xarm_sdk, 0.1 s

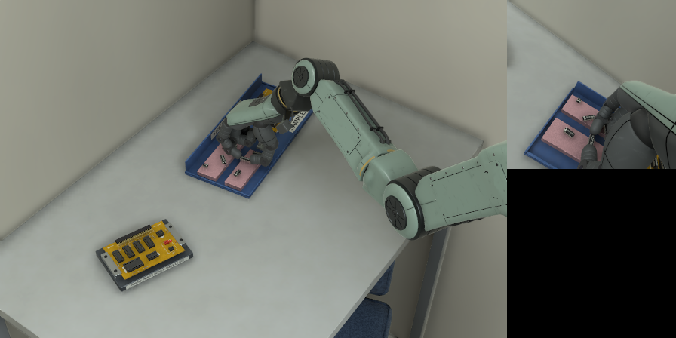R 723 -176 26, -2 11 -99, 98 18 0, 9, tips 22 35 129, 24 74 131, 8 52 81, -13 49 72. Base. Camera -57 782 1193, 45 -56 -69, -78 -63 1
arm.set_servo_cartesian([723.3, -175.7, 25.7, -179.9, -6.2, 100.7])
arm.set_gripper_position(66)
arm.move_thumb(22.4, 35.2, 129.2)
arm.move_index(24.0, 74.0, 131.3)
arm.move_middle(8.0, 52.5, 81.3)
arm.move_ring(-13.4, 49.1, 72.3)
base.move(0.0, 0.0, 0.0)

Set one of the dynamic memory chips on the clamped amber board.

arm.set_servo_cartesian([721.1, -168.0, 39.2, -181.1, -5.3, 104.4])
arm.set_gripper_position(0)
arm.move_thumb(22.8, 38.5, 127.8)
arm.move_index(24.7, 69.6, 129.7)
arm.move_middle(8.0, 52.4, 81.2)
arm.move_ring(-13.3, 49.0, 72.3)
base.move(0.1, 0.0, 0.0)
